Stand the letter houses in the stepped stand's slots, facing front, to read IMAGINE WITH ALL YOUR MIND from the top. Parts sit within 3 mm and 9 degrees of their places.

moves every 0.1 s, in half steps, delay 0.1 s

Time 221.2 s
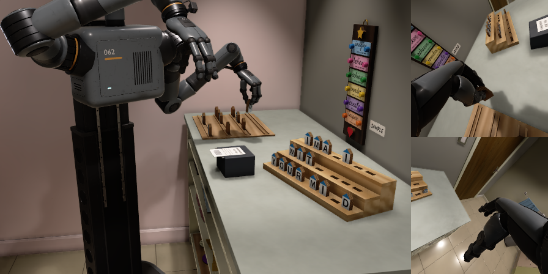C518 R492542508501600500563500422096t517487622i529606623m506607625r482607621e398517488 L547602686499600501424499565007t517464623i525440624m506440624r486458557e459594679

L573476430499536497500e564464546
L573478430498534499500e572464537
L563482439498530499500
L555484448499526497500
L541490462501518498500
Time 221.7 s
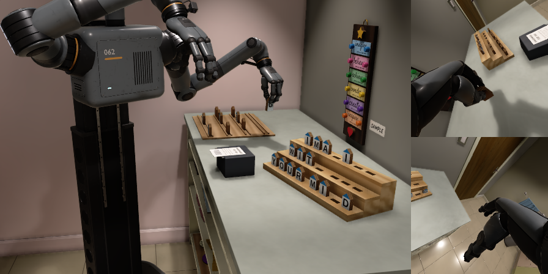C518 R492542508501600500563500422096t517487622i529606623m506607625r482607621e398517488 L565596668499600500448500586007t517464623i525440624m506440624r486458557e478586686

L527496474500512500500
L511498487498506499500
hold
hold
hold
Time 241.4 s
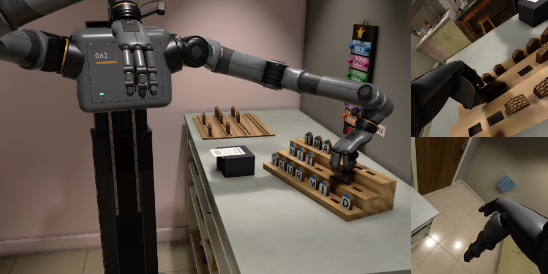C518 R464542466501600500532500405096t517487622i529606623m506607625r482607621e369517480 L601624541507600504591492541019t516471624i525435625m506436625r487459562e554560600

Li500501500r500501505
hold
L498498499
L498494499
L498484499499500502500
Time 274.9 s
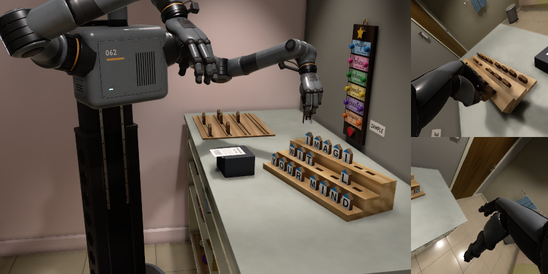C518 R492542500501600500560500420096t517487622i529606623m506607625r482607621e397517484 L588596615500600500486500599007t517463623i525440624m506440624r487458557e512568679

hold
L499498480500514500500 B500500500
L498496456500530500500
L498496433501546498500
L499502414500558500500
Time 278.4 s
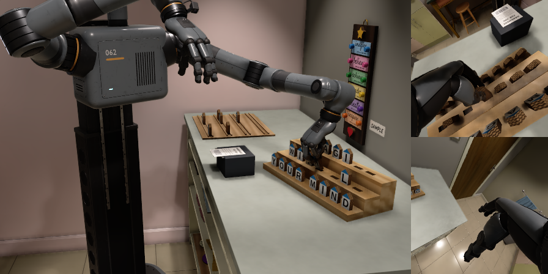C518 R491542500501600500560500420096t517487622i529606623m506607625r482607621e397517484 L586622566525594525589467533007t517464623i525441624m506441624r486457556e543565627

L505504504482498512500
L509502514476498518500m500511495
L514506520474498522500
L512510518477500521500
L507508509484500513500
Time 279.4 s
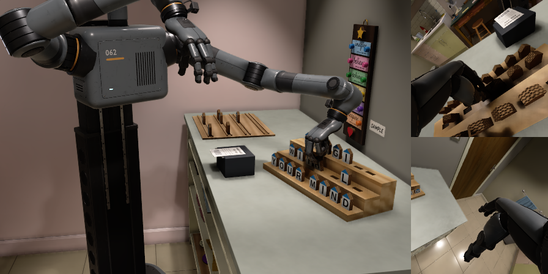C518 R492542500501600500560500420096t517487622i529606623m506607625r482607621e397517484 L588624569508600503592492539007t517464623i525441624m506441624r486457556e542566630

Lt500501500i500499500m500499500
Lt500501500i500498500m500498500
Lt500501499i500498499m500498499
Lt500502500i500497500m500497500
Lt500503500i500497500m500497500
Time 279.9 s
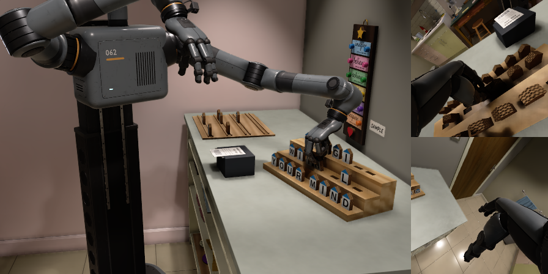C518 R492542500501600500560500420096t517487622i529606623m506607625r482607621e397517484 L588624569508600504592492539013t517467623i525438625m506438624r486457556e542566630

Lt500504500i500498500m500498500r500500501
Lr500501505
Lr500503506
Lr500502507
Lr500501505
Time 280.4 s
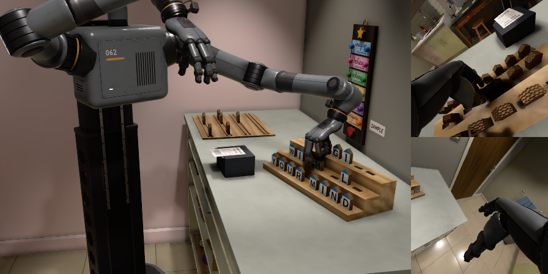C518 R492542500501600500560500420096t517487622i529606623m506607625r482607621e397517484 L588624569508600504592492539019t517471623i525436625m506436624r487460562e542566630

L500498500r500500504
L498496499
L498490499r500500502
L499482502499500502500
L501468503497500507500
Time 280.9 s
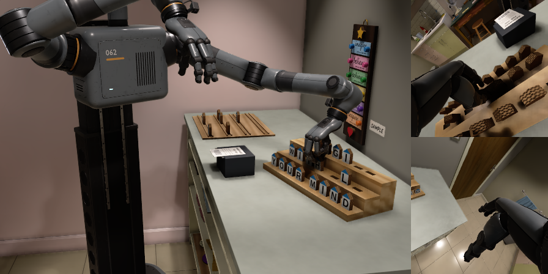C518 R492542500501600500560500420096t517487622i529606623m506607625r482607621e397517484 L588621569507600503592493539019t517471623i525436625m506436624r487460567e542565630

L502454501495500513500
L500444517494490510500t500501500i500499500m500498500
L493440545496476505500
L485448576499464502500i500499500
L479462599499458502500
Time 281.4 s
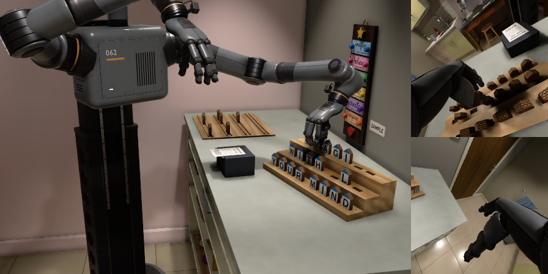C518 R492542500500600501560500420096t517487622i529606623m506607625r482607621e397517484 L586608577501600500585499553021t516472623i525435625m506434624r487459567e541561642

L474476610499456502500
L473486608499456502500e438484620
L474492606499458502500e427502605
L471498613501456503500e415510598
L470500621502452501500
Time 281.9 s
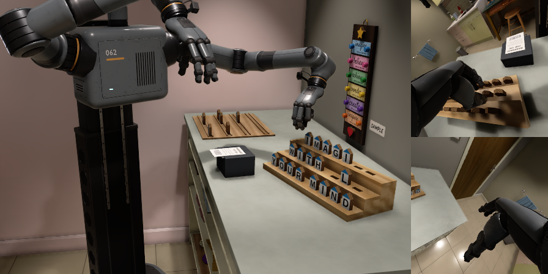C518 R492542500500600500560500420096t517487622i529606623m506607625r482607621e397517484 L579604606500600499557500582021t516472623i525435625m506434624r487459567e523558674

L466502626502450501500
L463504627500452500500
L463506623500452500500
L460506620502452501500
L456508618501452503500e388532523
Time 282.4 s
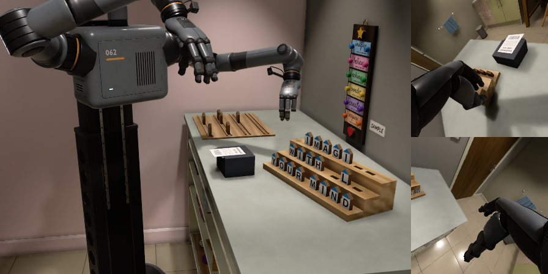C518 R492542500500600500560500420096t517487622i529606623m506607625r482607621e397517484 L569605639501600500514500599021t516472623i525435625m506434624r487459567e493563691

L454510617501452503500e390554500
L452512617502452501500e396556487
L449514615502452501500e403548479
L446514612499452502500e409532480
L445514609499452502500e422534469
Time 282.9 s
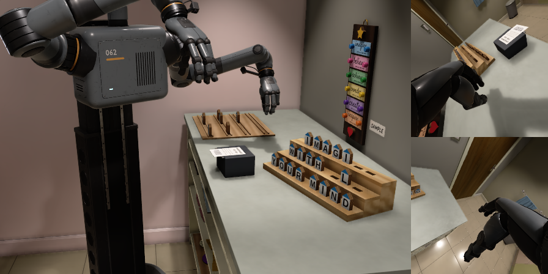C518 R492542500500600500560500420096t517487622i529606623m506607625r482607621e397517484 L556608671501600500469501595021t516472623i525435625m506434624r487459567e465576688

L442516610502452501500e429528468
L439516607502452501500e433518469
L435516606500452500500e445524466
L431516604499452502500e451520466
L430518604499452502500e453508473
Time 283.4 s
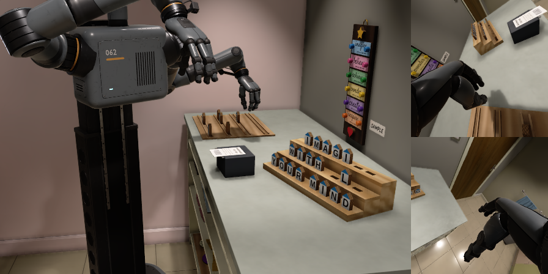C518 R491542500500600500560500420096t517487622i529606623m506607625r482607621e397517484 L539612700500600499430501572021t516472623i525435625m506434624r487459567e448582679

L428518603502452501500
L427518600502452501500e470512471
L423518599502452501500e481518471
L421520594500452500500e479510477
L419518593500452500500e491514479
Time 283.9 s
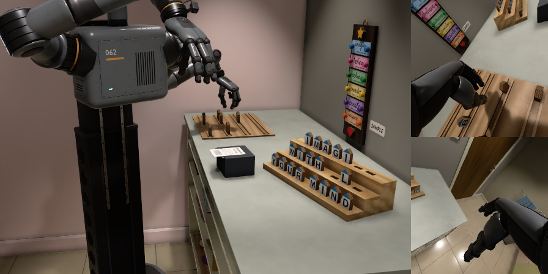C518 R492542500501600500560500420096t517487622i529606623m506607625r482607621e397517484 L518617727500600500406500534021t516472623i525435625m506434624r487459567e440584672

L416518594502452501500e496512483
L418522588502452501500e493504491
L425518578502456501500
L435514567500464500500e500500500
L451510549502474501500e513510501
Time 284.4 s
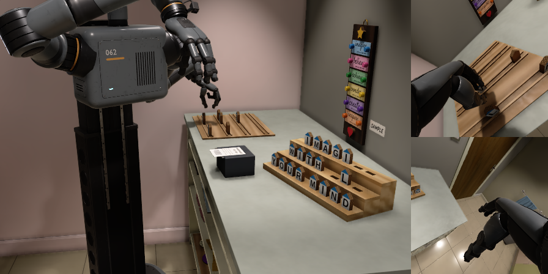C518 R491542500501600500560500420096t517487622i529606623m506607625r482607621e397517484 L497621749500600500400500493021t516472623i525435625m506434624r487459567e438585670

L470508533502482501500e513510499
L485506518502490501500
L495502507
hold
L502498501500500500500
hold
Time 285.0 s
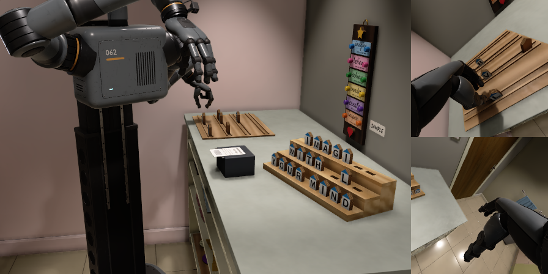C518 R491542500501600500560500420096t517487622i529606623m506607625r482607621e397517484 L492622754500600500401500484021t516472623i525435625m506434624r487459567e440586670

L501500498
hold
hold
hold
Le483484506
L502500501e464466510
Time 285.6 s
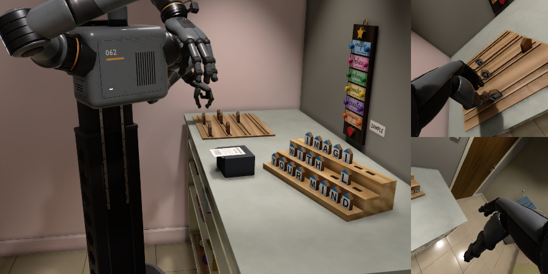C518 R492542500501600500560500420096t517487622i529606623m506607625r482607621e397517484 L493622753500600500401500485021t516472623i525435625m506434624r487459567e439585670

Le459458512
L498500499500500500500e461456513
Le468460511
hold
hold
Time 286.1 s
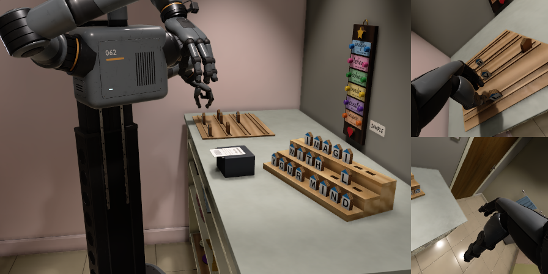C518 R491542500501600500560500420096t517487622i529606623m506607625r482607621e397517484 L492622753500600500401500484021t516472623i525435625m506434624r487459567e430576673

L504518491e506516490
L505536483e514534480
L505544481e520542476
L504540484t500497500i500503500m500502500e521540478
L502532490t500495500i500505500m500504500e518530486
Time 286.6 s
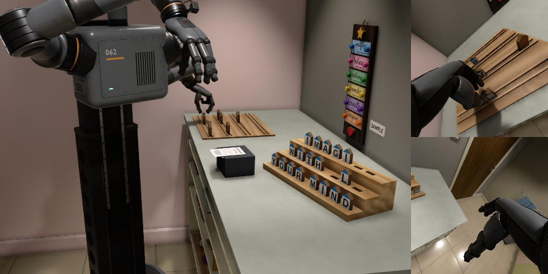C518 R492542500501600500560500420096t517487622i529606623m506607625r482607621e397517484 L494631750500600500401500484020t517471623i525435625m506434624r487459567e434583668

L500522496e514520492
L500512500t500496500i500505500m500504500e510510497
Lt500496500i500505500m500504500
L500500500t500501500i500505500m500504500
Li500500499m500504500
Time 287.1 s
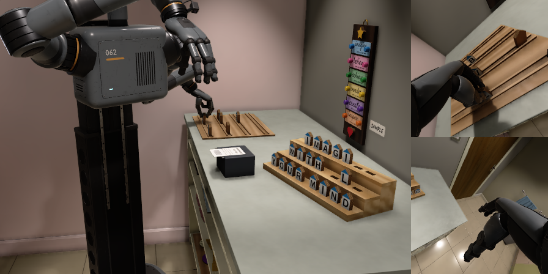C518 R491542500501600500560500420096t517487622i529606623m506607625r482607621e397517484 L494634749500600500401500484011t516468624i524442625m506441624r487459567e436586667

Lt501494499i500503499m500501500
L500498500t502483495i499506498m500504498r500500498
L503484499t503474490i499512496m500508495r500500497e507506498
L511468494t503474489i499514494m500511494e517514496
L536462480t503475490i499515494r500500497e533532487
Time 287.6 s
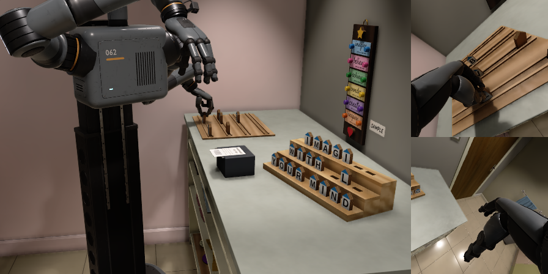C518 R491542500501600500560500420096t517487622i529606623m506607625r482607621e397517484 L495630749500600500401500484007t516464623i525441625m506441624r487459564e437587666

L559464465r500500497e553546480
L576468453498498499500e556546477
L587468448498496499500r500500497e544532481
L589470447500496500500e534522485
L588472444500496500500e532518489
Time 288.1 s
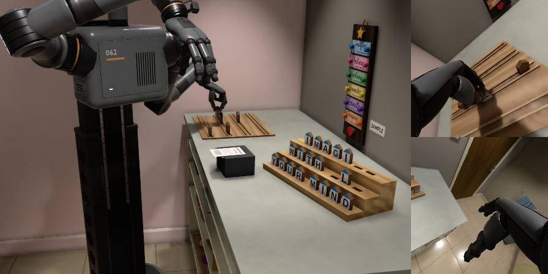C518 R492542500501600500560500420096t517487622i529606623m506607625r482607621e397517484 L515621737500600500402500482007t516465623i525442625m506441624r487459560e449597661

L589474442r500499497
L590474441500498500500
L589474438500496500500
L587474437
L583476436500498500500t504476490r500499499e546514492
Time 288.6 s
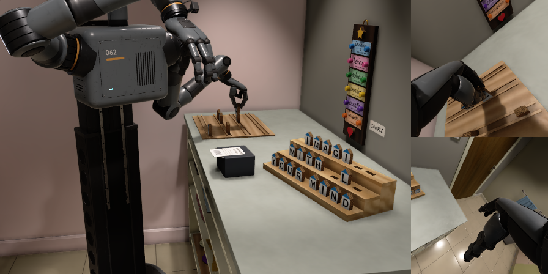C518 R492542500501600500560500420096t517487622i529606623m506607625r482607621e397517484 L538615721500600500402500479007t516465623i525442625m506441624r487458557e458601659

L582476433500498500500e551514490
L583476431498496499500
L581476431
L577476429501498498500e541502499
L576478427501496498500e539502498
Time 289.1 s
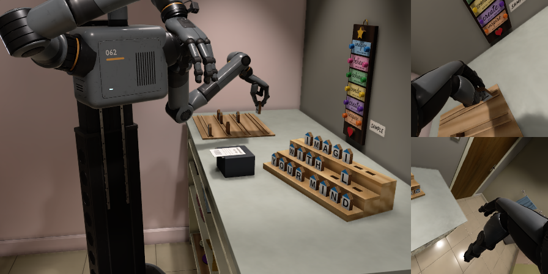C518 R492542500501600500560500420096t517487622i529606623m506607625r482607621e397517484 L562608700500600500403500476007t516464623i525442625m506441624r486457556e471604658

L573478423
L572478421500498500500
L569480417500498500500
L565480416500496500500
L564480413
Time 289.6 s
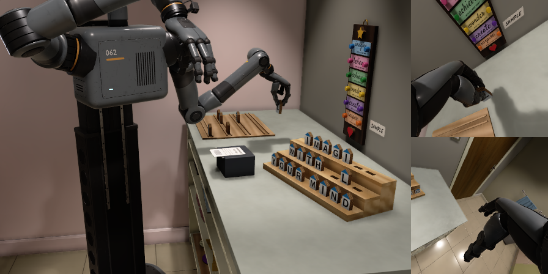C518 R492542500501600500560500420096t517487622i529606623m506607625r482607621e397517484 L579603681500600500404500474007t516464623i525442625m506441624r486457556e485604654

L560480412500498500500
L555482410498496499500
L553480407
L550482404500498500500
L547484402500496500500
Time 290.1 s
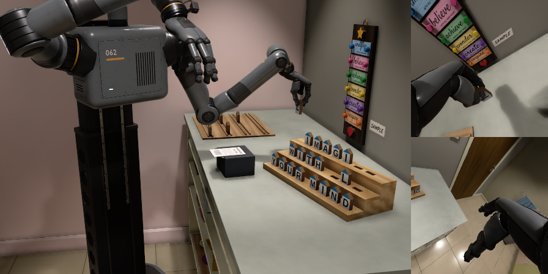C518 R492542500501600500560500420096t517487622i529606623m506607625r482607621e397517484 L596597653500600500404500471007t516464623i525442625m506441624r486457556e500603647

L541484400
L537484399
L534486397500498500500e541492443
L532488396500496500500
L528488395498496499500
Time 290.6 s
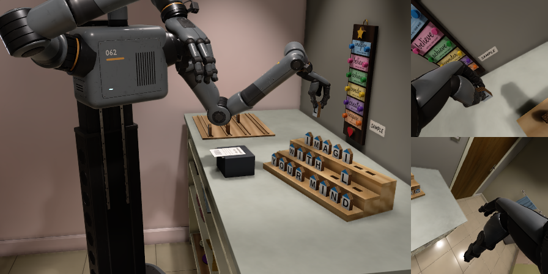C518 R492542500501600500560500420096t517487622i529606623m506607625r482607621e397517484 L605594629500600500405500468007t516464623i525442625m506441624r486457556e512600634

L524490395
L518492393500498500500
L516492393500496500500
L512494391
L509496390498498499500
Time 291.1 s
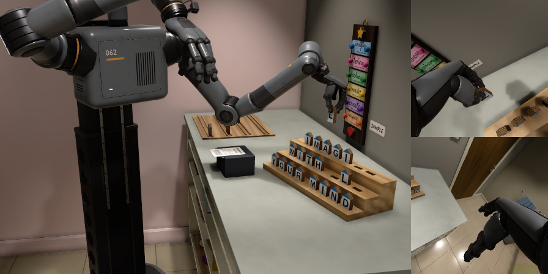C518 R492542500501600500560500420096t517487622i529606623m506607625r482607621e397517484 L610592600500600500406500465007t516464623i525442625m506441624r486457556e520596619

L506498391498496499500
L504500392
L501504393500498500500
L498506390500498500500
L495508391
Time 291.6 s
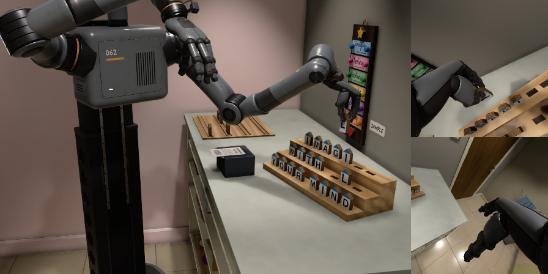C518 R492542500501600500560500420096t517487622i529606623m506607625r482607621e397517484 L611592571500600500407500463007t516464623i525442625m506441624r486457556e523590603

L495512393498496499500
L492518394
L490524393501496498500
L489534397500496494500
L490544406500498489500
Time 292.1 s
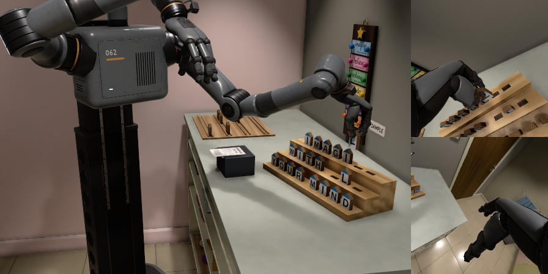C518 R492542500501600500560500420096t517487622i529606623m506607625r482607621e397517484 L609598542502600500409502459007t516464623i525442625m506441624r486457556e522582587

L489554425499498487500
L492558448499498487500
L495550470500500489500
L498538489499500491500
L499522497
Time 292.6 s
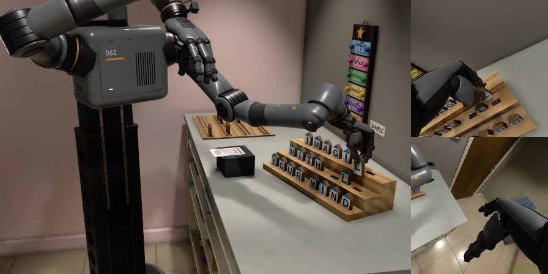C518 R492542500501600500560500420096t517487622i529606623m506607625r482607621e397517484 L607611529512599501410511458007t516464623i525442625m506441624r486457556e518583583

L498510499
hold
L500502500
Lt505476490m500512494
hold
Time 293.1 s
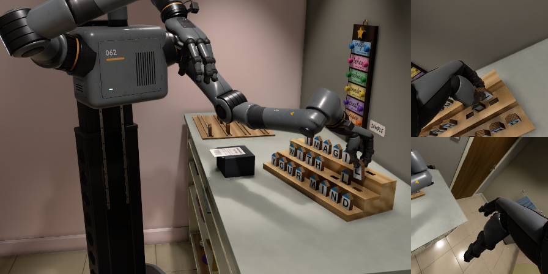C518 R492542500501600500560500420096t517487622i529606623m506607625r482607621e397517484 L607613529513599500410512458007t516465623i525442625m506441624r486457556e518583583

L499498502501500498500
hold
hold
hold
L497518497502500488500
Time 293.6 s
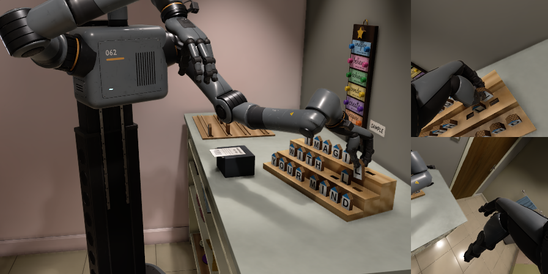C518 R492542500501600500560500420096t517487622i529606623m506607625r482607621e397517484 L607612529514599501410513458007t517465623i525442625m506441624r486457556e518584583

L494536493504500474500
L488540493502498467500
L484530496502498468500
L482520502501500481500
L485512505
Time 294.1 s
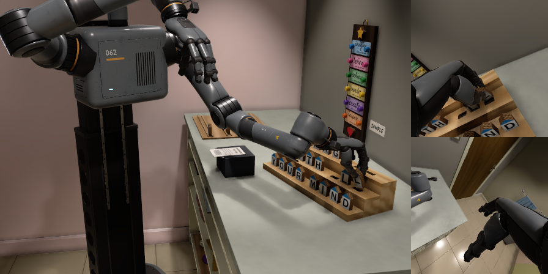C518 R492542500501600500560500420096t517487622i529606623m506607625r482607621e397517484 L605620528536593503416534458007t517465623i525441625m506441624r486457556e513591588

L490506505501500503500
L495506502501500509500
L506504500503500520500
L518504498503502531500
L522506498502502533500
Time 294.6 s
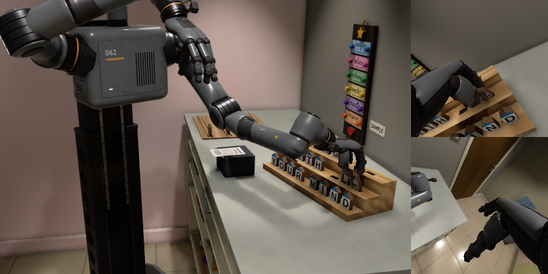C518 R491542500501600500560500420096t517487622i529606623m506607625r482607621e397517484 L606622529521598505411521459007t517465623i525442625m506442624r486457556e514588586

L520508497502502527500
L511502498502500516500
L504498501500500504500
hold
hold
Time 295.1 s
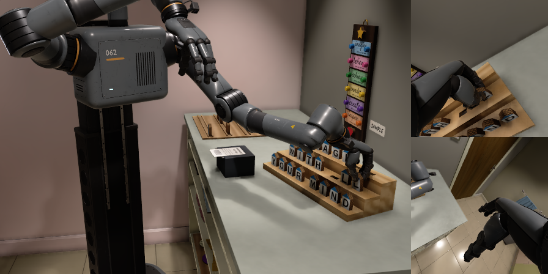C518 R491542500501600500560500420096t517487622i529606623m506607625r482607621e397517484 L607623528511599506409512460007t517465623i525442625m506442624r486457556e517582582

hold
hold
Li499515494m500510495
L502500501
hold
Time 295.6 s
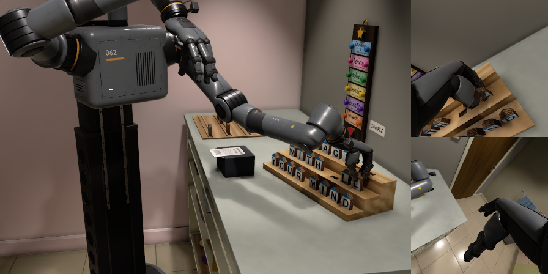C518 R491542500501600500560500420096t517487622i529606623m506607625r482607621e397517484 L607623529511599506409513460007t517465623i525442625m506442624r486457556e517582582

hold
hold
Lt502488496i499508498m500505498
Lt501500500i500501500m500501500
L500500500t500501500i500499500m500499500
Lt500501500i500498500m500498500
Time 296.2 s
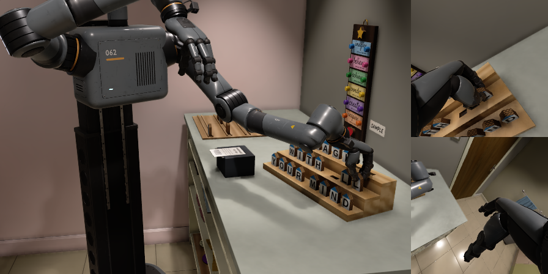C518 R492542500501600500560500420096t517487622i529606623m506607625r482607621e397517484 L608623529511599506409513460011t517467624i525440625m506440624r486457556e517582582

Lt500501500i500498500m500497500
Lt500502500i500497500m500497500
Lt500503500m500497500
Li500497500m500499500r500501502
Lm500499500r500501505
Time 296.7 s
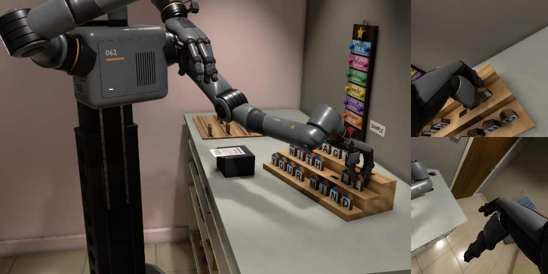C518 R492542500501600500560500420096t517487622i529606623m506607625r482607621e397517484 L608623529511599506409513460017t517470624i525437625m506437624r486458557e517582582

Lr500503506
Lr500502506
Li500500499r500501505
L498498499r500500504
L498496499
